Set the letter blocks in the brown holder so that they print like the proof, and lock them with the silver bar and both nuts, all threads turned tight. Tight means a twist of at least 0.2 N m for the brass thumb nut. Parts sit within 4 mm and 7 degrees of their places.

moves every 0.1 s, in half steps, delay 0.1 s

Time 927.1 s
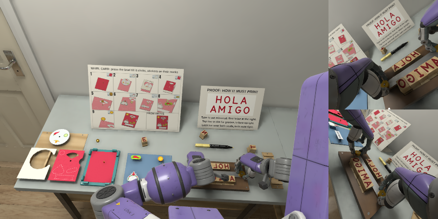C548 R589714358499600500453500588017t516532624i524562625m505564625r490540563e670650310 L541714360500600500496500400018t515469624i524437626m506437625r490460562e469670308

R499500501499538499500r500501497 L499500501500536500500r500499497
R499500501499540499500r500501497 L499500501500540500500
R500500500501538499500t504523491r500501497 L500500500500540500500
R499500499501536499500t506524491m500487494r500501498 L500500500500536500500t499476491m499510496r500499498
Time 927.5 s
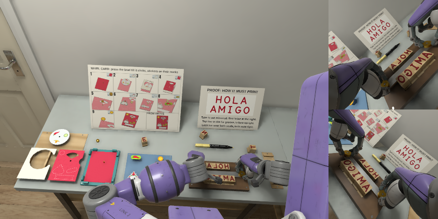C548 R588714358500600499472501596017t513531624i524562625m506564625r490541559e666655311 L541714360499600500477500403017t518469624i524437626m506438625r490459558e464666307

R500500500500524500500t508527489i497488496m500485493 L500498500499524499500t498473489i497516494m499511495
Rt509530487i497486495m499483492r500501499 Lt497470487i497518493m500512494r500499499
Rt510532486i497485495m499482492 Lt497467486i497520493m500513494
Rt511532486 Lr500499500
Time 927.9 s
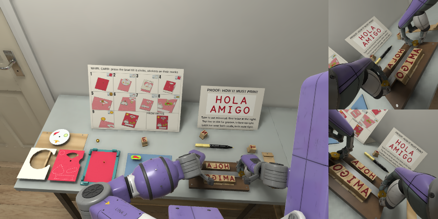C548 R588714358499600500493500600016t510532624i524562625m507564625r490542556e663658312 L541714360500600500457500410016t520468624i524436626m505439624r490458556e461663307

Ri497485494m499482491 Lt496468486
Li497520492
L500500500500506500500
Rt512532485 L500500500500516500500e493484504
L500500500500524500500t495468485
L500500500500528500500
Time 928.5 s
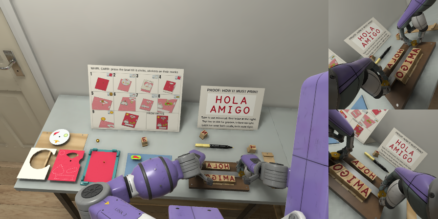C548 R588714358500600500492500600016t511532624i524561625m507564625r490543556e663658312 L541714360500600500453500412015t520468624i526437626m505439624r490457556e460662307

L499500501500522500500
Lt493469486
Rt513532485
hold
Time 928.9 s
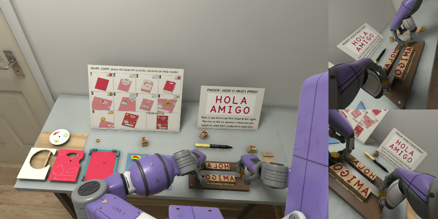C548 R588715358500600500492500600016t511532623i524561625m507564625r490543556e663658312 L541714360500600500441500419014t522467624i526437625m504439624r490457556e459659307

Lt491469486
L500498500500506500500
L500500503500514500500
L500500503500514500500t490469486
hold
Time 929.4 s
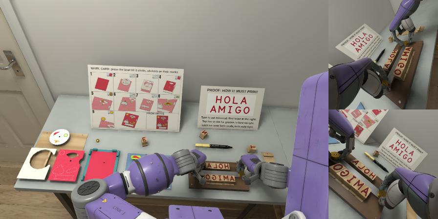C548 R588715358500600500492500600016t512532624i524562625m507564625r490543556e663658312 L541714360500600500439500421014t521467624i526437625m504439624r490457556e459658307

Rt513532485i497484494m498481491 L499500501501504501500t489469486
hold
Lt488469486
L499498501500498500500t495484495i497510497m501507497
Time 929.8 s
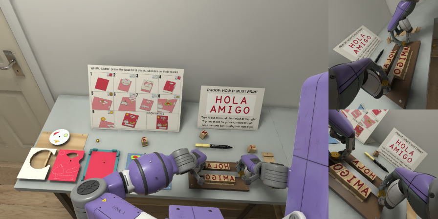C548 R588714358500600500492500600016t514532624i525562625m505563625r490543556e663658312 L541714360499600500435500424014t521467624i526438625m504440624r490457556e458658307

L500498500500492500500t501500500i500500501m500501500
Rm501483492 L500500500500488500500t501501500i500499500m500499500
L501500499500486500500i500499500m500498500
L501500499500488500500t499501499i500498499m500498499
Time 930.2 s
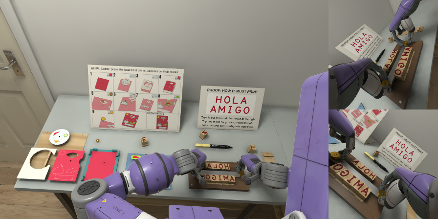C548 R588714358500600500492500600016t514532624i525562625m504563625r490543556e664658312 L541714360499600500439500421018t522470624i526436626m504439625r490457556e459659307

L501500499500490500500t499502499i500498499m500497499
L501500499500492500500t497508500i499493499m500492500r500502504
Ri496483493 Lt495507501i498494500m501491501r500501505
R500500500500508500500 L500496500t495504501i498497500m502495501r500501505
